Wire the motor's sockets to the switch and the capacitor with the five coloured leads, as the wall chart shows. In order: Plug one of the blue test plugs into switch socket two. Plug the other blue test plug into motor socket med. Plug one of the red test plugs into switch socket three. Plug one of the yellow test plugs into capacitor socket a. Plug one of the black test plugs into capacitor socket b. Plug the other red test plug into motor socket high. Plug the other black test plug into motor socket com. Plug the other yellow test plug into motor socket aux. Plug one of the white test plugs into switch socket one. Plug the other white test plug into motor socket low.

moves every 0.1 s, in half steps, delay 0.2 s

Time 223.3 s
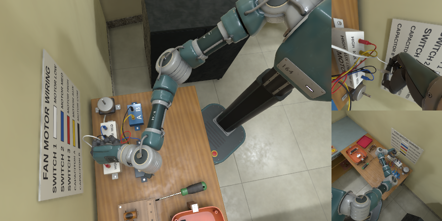C570 R452679286460553574413503451000t517535606i519555608m506545563r490543556l478542551e517648341

R499538499507514510500
R500530500504510507500t502511495i502490495
R503520500501506504500t501507497i501494497m500500499
R503510500t501506497i500495497
R503504500500500500500i499494496
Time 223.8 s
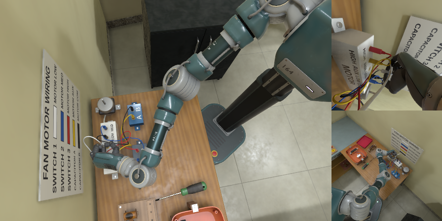C570 R450690285467543584406495466001t518535606i520556608m506545563r490543556l478542551e523647326

hold
Ri500493497
hold
hold
hold
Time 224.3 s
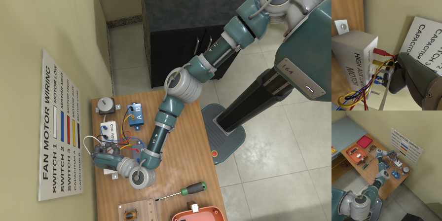C570 R450692285468543584406494467001t518534606i519556608m506545562r490543556l478542551e524647325

R506502503501500499500
R507506505504500496500
R507508505
R506506503503500497500
R506504503
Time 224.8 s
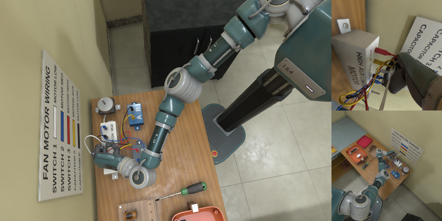C570 R451693286468542585406496467001t518534606i518556608m506545562r490543556l478542551e524647325

hold
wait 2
R503500500
R503502500
R503504500
R504504499
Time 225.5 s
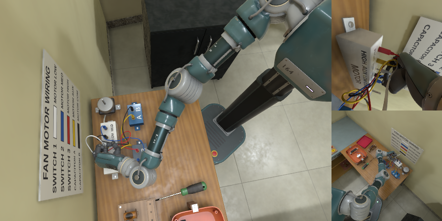C570 R451694286469542585406498467001t518534606i518556608m506545562r490543556l478542551e524647324

R504504499
R504504499t501508497i502492496
R503504500t501509496i502491495
Rt501511495i502490494
R504498499500500500500t501512494i502489493
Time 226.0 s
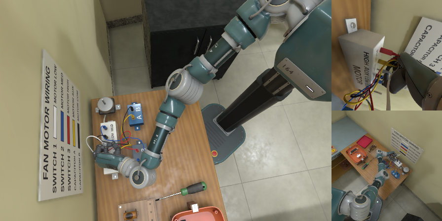C570 R451695286469542585406497467001t518534606i519556608m506545562r490543556l478542551e525647324

hold
hold
hold
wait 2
R503502500t503518490i504483489m500500501r500500501l500500501
R503508500t503524484i505478483
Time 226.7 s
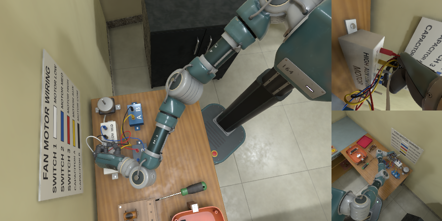C570 R451695286469543585406497467001t517535606i519555608m506545562r490543556l478542551e525647323

R504510499493498498500
R506512500486498494500t504524484r500500499
R504514502485498492500l501500499
R504514502486500494500t505524484
R506512500490500495500
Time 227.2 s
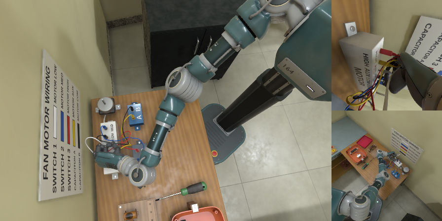C570 R451696286470549582406497467000t516535606i519556609m506545563r490543556l478542551e524648325

R506508500494500497500i505477482
R506508500
R506508500499500499500
hold
hold
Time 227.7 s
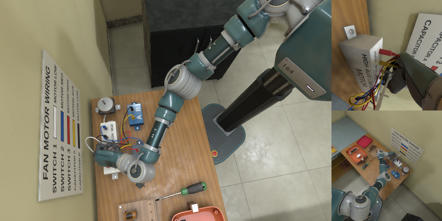C570 R451698286471555578406497467000t515536606i519556609m506545563r490543556l478542551e524649328

hold
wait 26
R506502500
R506498500t505521487i504481486m500500501r500500502l500499501
Rt504510495i502492494m500499506r500499504l501499503
R506494500t503500499i500503498m500499509r500497507l501498507
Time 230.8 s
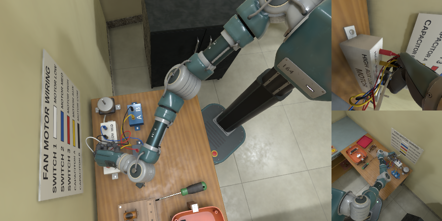C570 R451698286471556578406497467000t515535606i519556609m506545563r490543556l478542551e524649329

R507486502t502498500i499505499m500501507r500499505l500499505
R506476503t501497500i499505499m500500506l500499503
R504470504i499503500m500500502r500500502l500500502
R503474506t500499500m500500501r500500502
Ri500499500m500500501r500500502l500500502
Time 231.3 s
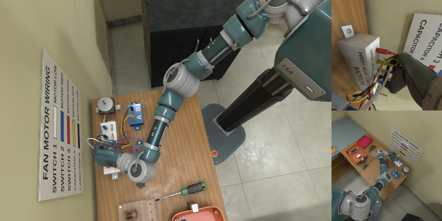C570 R452695286471556578406498467004t518533606i518561607m506544573r490541563l478539557e523650330

R503494500r500500502
Ri500499500
Rt500503500i500498500r500499501l501500501
Rt499505500i500495500
Rt500504500
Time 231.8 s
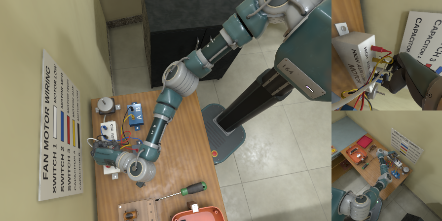C570 R451692287471556578406498467004t518533606i518561608m506544574r490541566l478539559e522649332

hold
Rt501502498i501496498m500500499r500500499l500500499
Rt501507495i502492495m500500497r500500497l500500497
Rt501512493i502488493
Rt501508496i502491496m500500497r500500497l501500497
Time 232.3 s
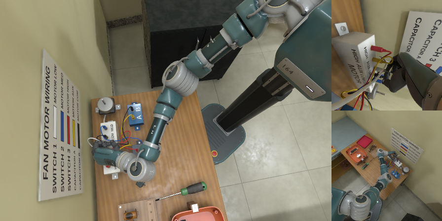C570 R451692287471556578406498467000t518538605i519555607m506544574r490540566l479539559e522649332

R503500500t500504499i499495498m500500497r500500497l501501498
Rt500503499m500500497l501501498
R504506499i497497498m500500497r500500497l500500498
R503510500t501501500i500498500m500500497l500500498
R504516502i500499500m500500497r500501498l500500498
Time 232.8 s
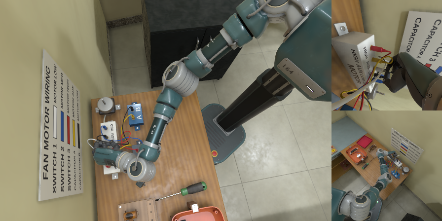C570 R451692287471556578406498467000t517540605i519553607m506544569r490540561l479540555e522649332

R504522504t501500501m500500499l500501499
R504528504i500499500m500500501r500501501l500500501
R504528504t503500501i500499500m500500503l500500502
R505532506m500500503r500500503l500499503
R507534507
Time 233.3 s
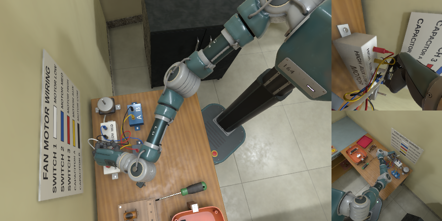C570 R451694286470556577406496467000t516538606i519555607m506544567r490541559l478540554e523649331

R507528505t501502499i500497500r500500501l501500501
Rt501504499i500496500m500500499r500501499l501500499
Rt502504498m500500498r500501498l500501498
Rt502505498i501495500m500500497r500500497
Rm500500497r499500497l500501498
Rm500500497l500501498
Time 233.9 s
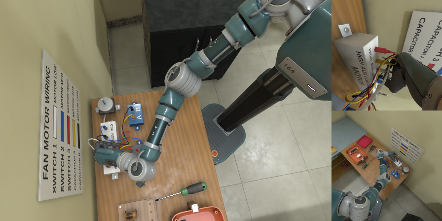C570 R451695287470556577406496467000t516538606i519555606m507544567r490542560l479540555e523650330

R508530503r500501498l500501498
hold
R508532503m500501499r500501498l500500499
R508530503t502506497i501494499m500501500r500501500l501500500
R508520503t503514492i502487494m500500501r500500501l501499501
R508510503t504521486i504481488m500500501
R508502503t504522484i504479486r499500500l500500499
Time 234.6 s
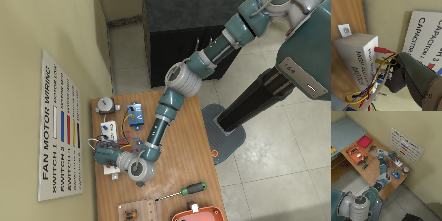C570 R451695287470557577406495467000t516538606i519555606m507544564r490543556l478542552e523650330

R508494503m500501499r500501499
hold
Rt504521485m500500499r500501499
R507494499m500500499
hold
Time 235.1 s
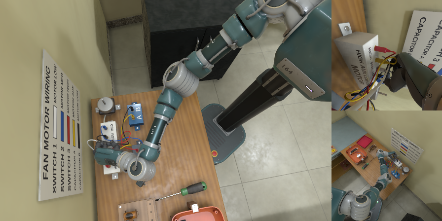C570 R451695287471556578406497467000t517540605i519554607m507545564r490543557l478541551e523650332

R504498502i505479485r500500499
hold
hold
hold
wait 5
Rt503518488i504482488m500500501r500500501
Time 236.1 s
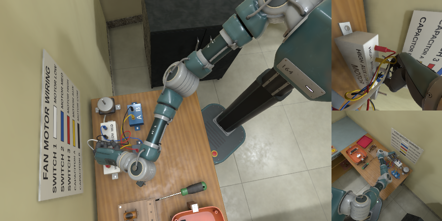C570 R452695287471556578406498467000t518541605i519554607m507545563r490543556l478541551e523650332

R504496499t501507495i501493495m500498504r500498504l501499503
Rt500494500i499506500m500499509r500498507l501498507
Rt500489503i499510501m500499506r500498508
Rt500488503i499510501l500499504
Rt500492501i499506501m500500502r500499503l500500502
Rt500498499i500501500m500500504l500500502
hold
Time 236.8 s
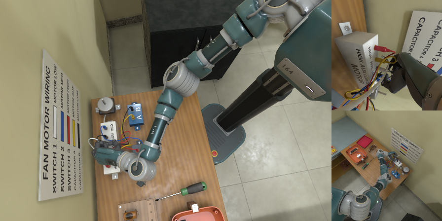C570 R452694287471556578406498467007t518531608i518563608m507543570r490541565l479539558e523650332

Ri500499500
hold
R503500500
hold
R504498499
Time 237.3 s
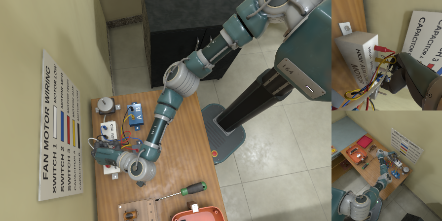C570 R452694287471556578406498467010t518529607i518565608m507543574r490540566l479539560e523650332

R506492495
R508480488
R511468479
R515460470
R520454460
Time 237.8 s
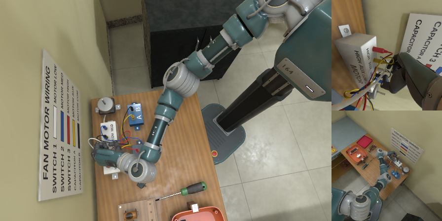C570 R452692285471556578406498467010t518529607i518565608m507543574r490540566l479539560e523650331

R529450454500498500500
R539448453500492500500
R554448461501484501500
R566448474501478501500
R575456490500472500500
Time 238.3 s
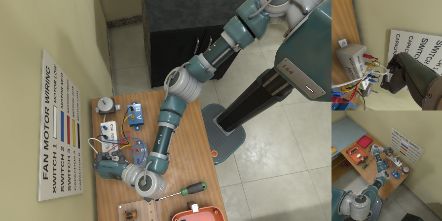C570 R459680274468556576407498463010t518529607i518565608m507543574r490540566l479539560e523647325

R579464503500466500500
R580474516501462499500e493522569
R578482523501460499500
R577488527501460499500
R575490529500462500500
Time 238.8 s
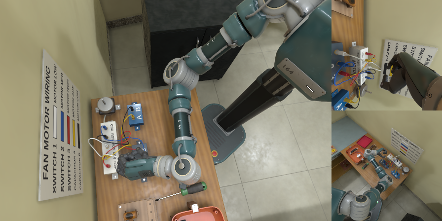C570 R478670273446556563423497437010t518529607i518565608m507543574r490540566l479539560e523653337

R571492527500464500500
R563492524500468500500
R547494516503476500500
R531496510503484500500
R517498504500492500500
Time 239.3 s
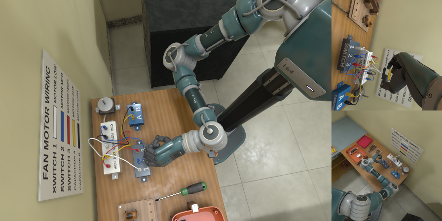C570 R495667279429556542448497415010t518529607i518565608m507543574r490540566l479539560e523656356

hold
R503500500
hold
hold
R503498500
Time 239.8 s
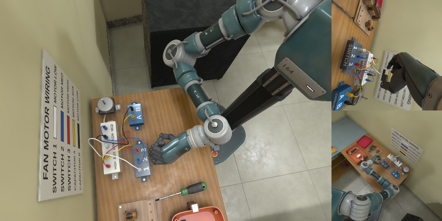C570 R498667279426556538452497412010t518529607i518565608m507543574r490540566l479539560e523656359

hold
hold
hold
hold
hold
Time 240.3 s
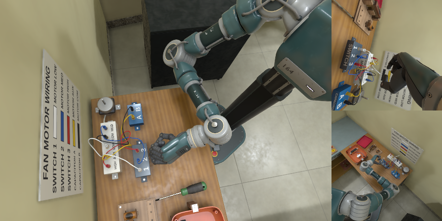C570 R498667280427556538452497412010t518529607i518565608m507543574r490540566l479539560e523656359

done
